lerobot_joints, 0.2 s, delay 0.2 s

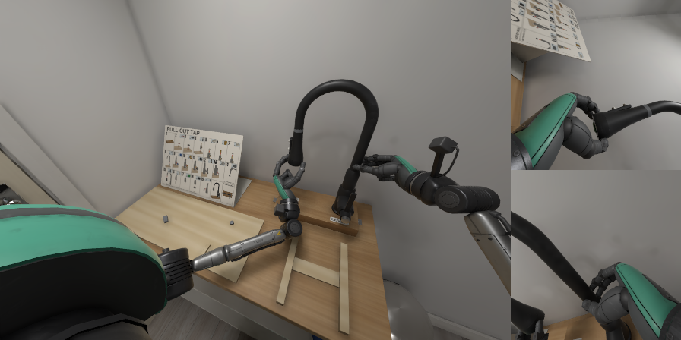R joints 43 19 -31 92 45 -44 66, 631 17 1031, 16 90 -41, 98 -18 1, 17, tips 24 28 124, 24 62 124, 5 59 121, -10 43 56, -22 42 51. L joints 24 24 -41 87 -89 -69 -143, 596 209 1009, 82 -19 55, -23 -97 1, 46, tips 15 -17 124, 24 -78 125, 6 -77 126, -10 -42 56, -22 -42 51. Torso joints 269. Base. Head 32 31. Camera 119 47 1339, 67 46 -59, 53 -84 -5
{"right_j1.pos": 43.2, "right_j2.pos": 18.7, "right_j3.pos": -31.2, "right_j4.pos": 92.2, "right_j5.pos": 44.8, "right_j6.pos": -44.1, "right_j7.pos": 65.7, "right_grip.pos": 18, "right_thumb_x.pos": 23.9, "right_thumb_y.pos": 27.9, "right_thumb_z.pos": 124.0, "right_index_x.pos": 24.4, "right_index_y.pos": 61.5, "right_index_z.pos": 124.2, "right_middle_x.pos": 4.8, "right_middle_y.pos": 59.1, "right_middle_z.pos": 121.1, "right_ring_x.pos": -9.9, "right_ring_y.pos": 43.1, "right_ring_z.pos": 56.2, "right_little_x.pos": -21.8, "right_little_y.pos": 41.8, "right_little_z.pos": 50.6, "left_j1.pos": 24.3, "left_j2.pos": 23.7, "left_j3.pos": -41.3, "left_j4.pos": 86.9, "left_j5.pos": -89.0, "left_j6.pos": -68.6, "left_j7.pos": -143.2, "left_grip.pos": 48, "left_thumb_x.pos": 15.3, "left_thumb_y.pos": -16.7, "left_thumb_z.pos": 124.5, "left_index_x.pos": 24.0, "left_index_y.pos": -77.7, "left_index_z.pos": 125.4, "left_middle_x.pos": 6.0, "left_middle_y.pos": -77.0, "left_middle_z.pos": 125.6, "left_ring_x.pos": -10.1, "left_ring_y.pos": -42.4, "left_ring_z.pos": 56.0, "left_little_x.pos": -22.1, "left_little_y.pos": -42.0, "left_little_z.pos": 51.1, "t1.pos": 269.0, "forward.pos": 0.0, "left.pos": 0.0, "turn_left.pos": 0.0, "pan.pos": 32.4, "tilt.pos": 31.3}

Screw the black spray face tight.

{"right_j1.pos": 43.7, "right_j2.pos": 18.2, "right_j3.pos": -31.5, "right_j4.pos": 91.4, "right_j5.pos": 45.7, "right_j6.pos": -43.7, "right_j7.pos": 65.1, "right_grip.pos": 3, "right_thumb_x.pos": 23.9, "right_thumb_y.pos": 72.9, "right_thumb_z.pos": 100.0, "right_index_x.pos": 20.9, "right_index_y.pos": 45.3, "right_index_z.pos": 118.0, "right_middle_x.pos": 5.8, "right_middle_y.pos": 47.1, "right_middle_z.pos": 118.1, "right_ring_x.pos": -10.0, "right_ring_y.pos": 42.9, "right_ring_z.pos": 56.0, "right_little_x.pos": -21.4, "right_little_y.pos": 41.9, "right_little_z.pos": 50.5, "left_j1.pos": 24.4, "left_j2.pos": 23.6, "left_j3.pos": -41.3, "left_j4.pos": 86.7, "left_j5.pos": -89.1, "left_j6.pos": -68.6, "left_j7.pos": -143.0, "left_grip.pos": 64, "left_thumb_x.pos": 15.3, "left_thumb_y.pos": -7.3, "left_thumb_z.pos": 124.5, "left_index_x.pos": 24.0, "left_index_y.pos": -87.8, "left_index_z.pos": 125.4, "left_middle_x.pos": 6.0, "left_middle_y.pos": -87.1, "left_middle_z.pos": 125.8, "left_ring_x.pos": -10.1, "left_ring_y.pos": -41.4, "left_ring_z.pos": 60.0, "left_little_x.pos": -22.1, "left_little_y.pos": -41.0, "left_little_z.pos": 52.1, "t1.pos": 269.0, "forward.pos": -0.1, "left.pos": 0.0, "turn_left.pos": 0.0, "pan.pos": 32.4, "tilt.pos": 31.3}
